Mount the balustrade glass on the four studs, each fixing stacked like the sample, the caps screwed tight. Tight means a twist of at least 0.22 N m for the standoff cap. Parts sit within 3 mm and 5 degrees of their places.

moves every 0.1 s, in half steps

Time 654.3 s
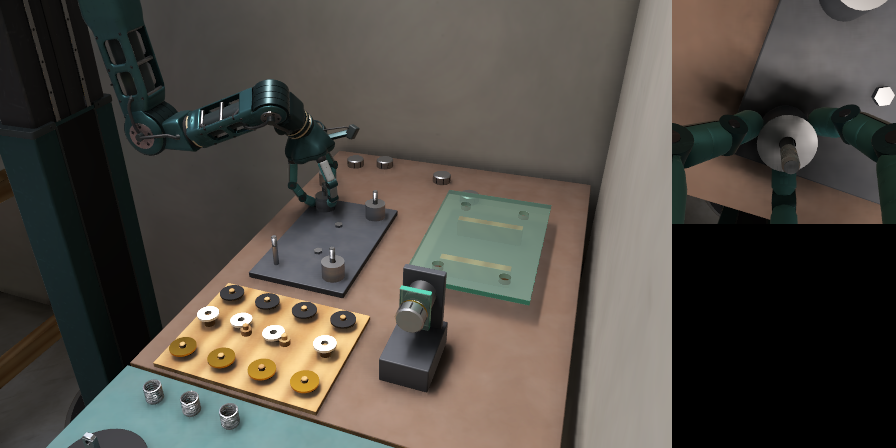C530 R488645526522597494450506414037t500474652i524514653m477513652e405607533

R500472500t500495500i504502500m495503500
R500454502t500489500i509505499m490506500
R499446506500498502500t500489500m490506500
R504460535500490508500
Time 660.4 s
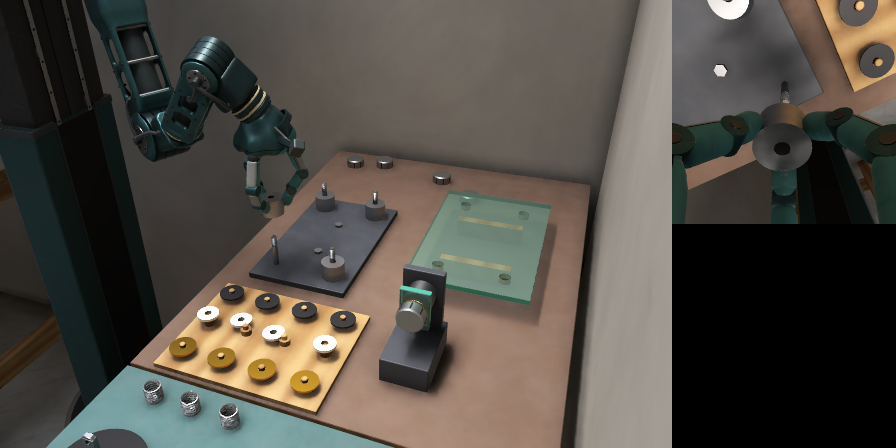C530 R467619475501600500401501486032t500475652i520512652m478513652e415602512

R496568499i482486490m518486490
R496552499i482486490m518486490
R498522500i482486489m518486490
R500510500500500500500i482486489m518486490
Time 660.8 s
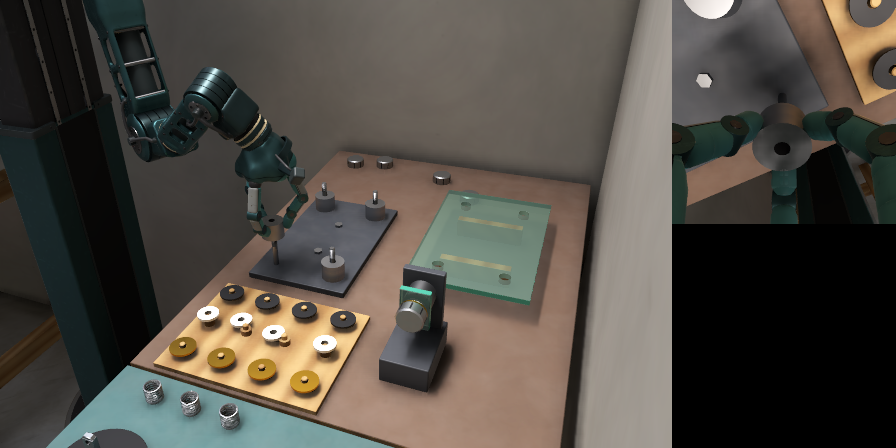C530 R466630475501600500401501486032t500475652i520512652m478513652e411604516

R500510500i482486489m518486490
R500516502i482486489m518486490
R500526502i482486489m518486490
R500550502i482486489m518486490
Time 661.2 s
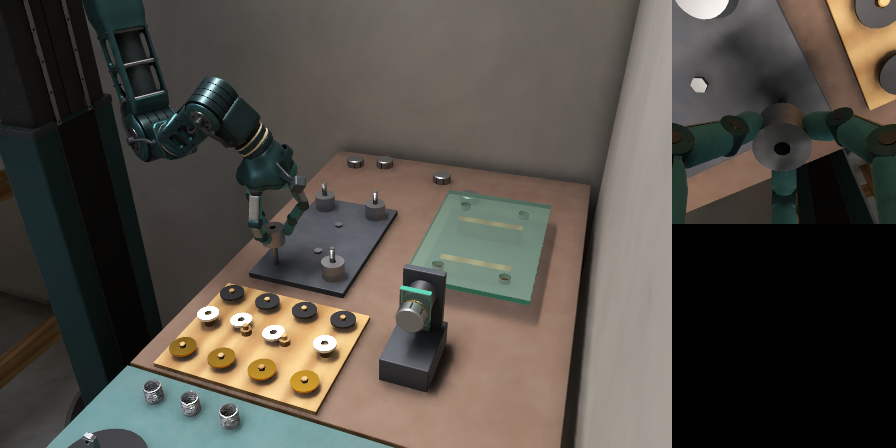C530 R466634475500600500401500486032t500475652i520512652m478513652e410604518

R500566500i482486489m518486490
R500550500i482486489m518486490
R500522500i483485489m518486490
R500506500i483485489m517485490
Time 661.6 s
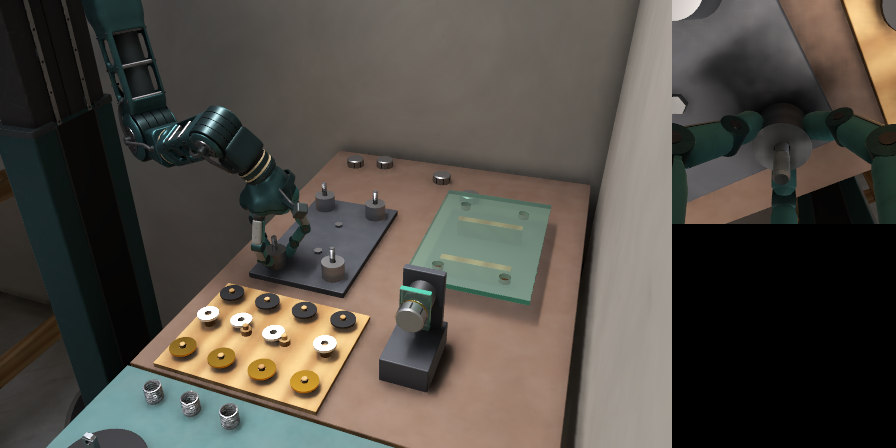C530 R466644475500600500401500486032t500475652i520512652m478513652e408605521

Ri483485490m517485490
Ri483485490m517485490
Ri483485489m517485490
R500502500500502500500t500512495i488489493m512489494
R500502500500504500500t500503499i496497499m504497499
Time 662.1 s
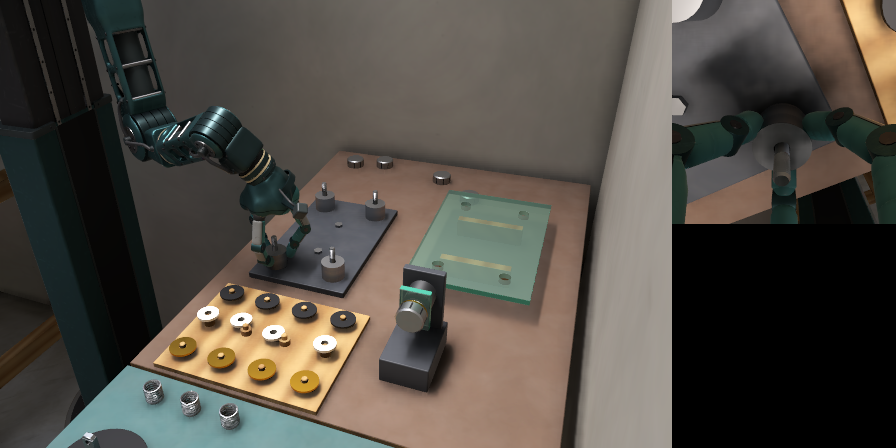C530 R466644475500600500401500487032t500475652i520512652m478513652e408605521

R498502502500504500500t500499500i501500500m499500500
R498502502500504500500t500499500m499501500
R500498500500506500500t500499500i501501500m498501500
R500484500t500498500i502501500m498501500
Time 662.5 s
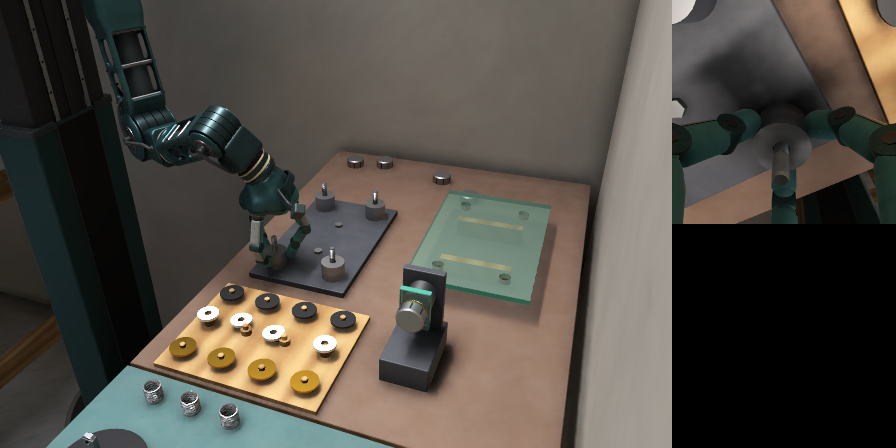C530 R466644475500600500400500491036t500473652i522513652m476514652e407605521

R500466500t500494500i507504500m495503500
R497452495500504500500t500488500i512507500m490506500
R492450486500512500500t500490500m491505500
R478470467500532500500
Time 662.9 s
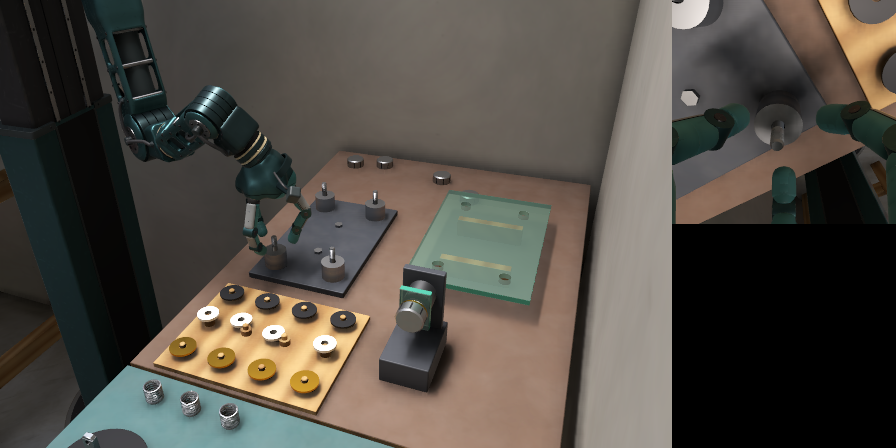C530 R465635473501600500400501495057t500463652i531518652m468518652e409605519

R464492451500550502500
R460504444500556502500
R463508446500554500500
R466510453500550500500
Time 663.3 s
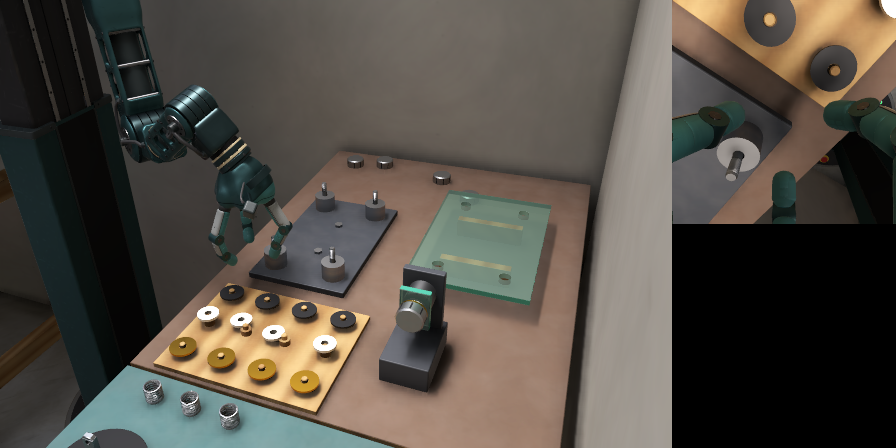C530 R457635462500600501406500534062t500461652i534520652m466520652e407605518

R469512458500544502500
R474512463498536502500
R479512470498530500500
R484514479500522500500
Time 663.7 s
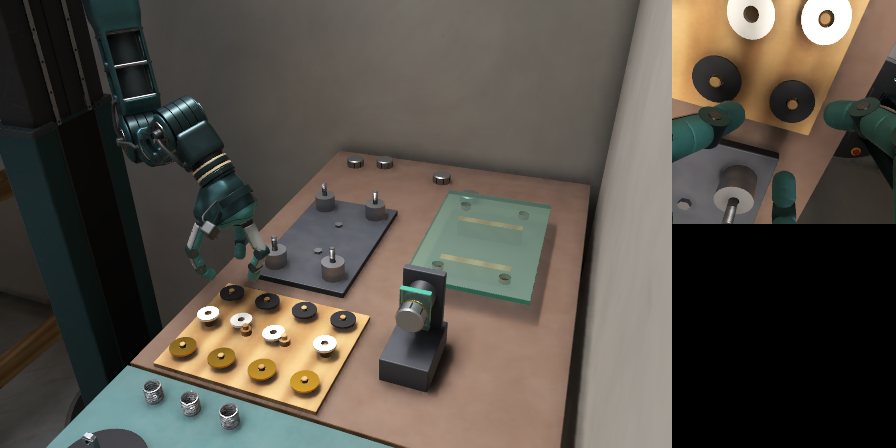C530 R451638454500600500420500560062t500461652i534520652m466520652e406605517

R490514486500514502500
R495506493
R498502498498502500500
R500500500
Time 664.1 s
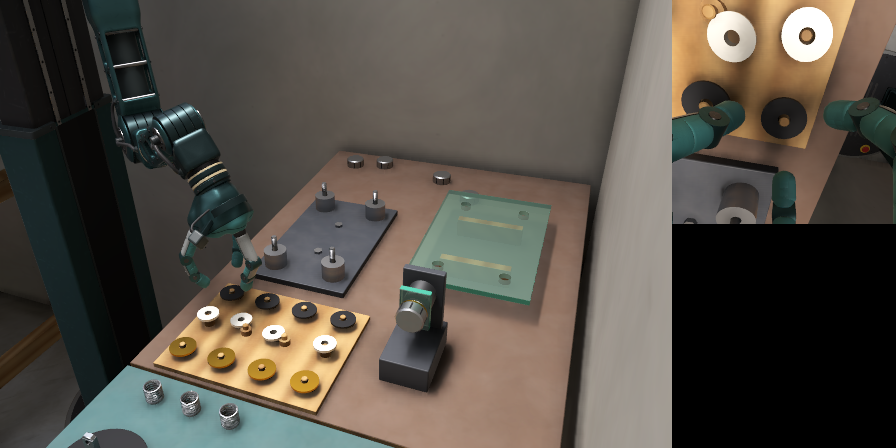C530 R450639452500600500424500565062t500461652i534520652m466520652e406605517

hold
R500504502t500503500i498499500m502499500
R502520502t500504500i496498500m504498500
R502536502t500505500
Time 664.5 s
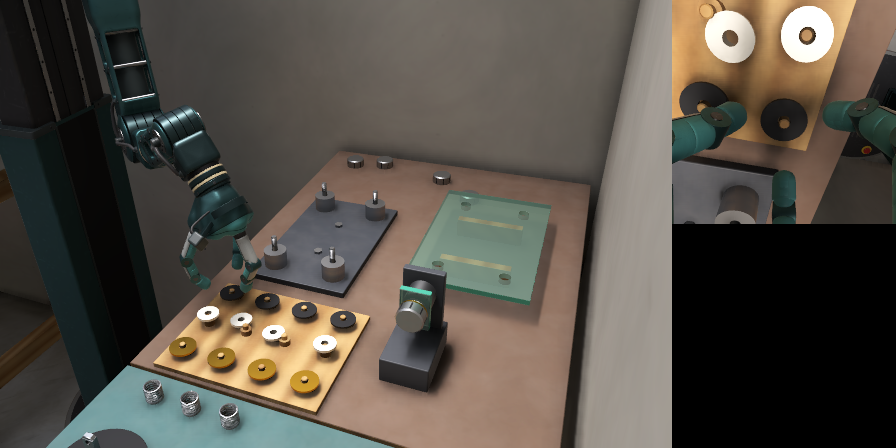C530 R450641452500600500424500565058t500463652i533519652m467519652e405605518

R500536502t500504500i496498500m504498500
R500528502t500504500i496498500m504498500
R500516500t500504500i496498500m504498500
R500508500t500504500i496498500m504498500
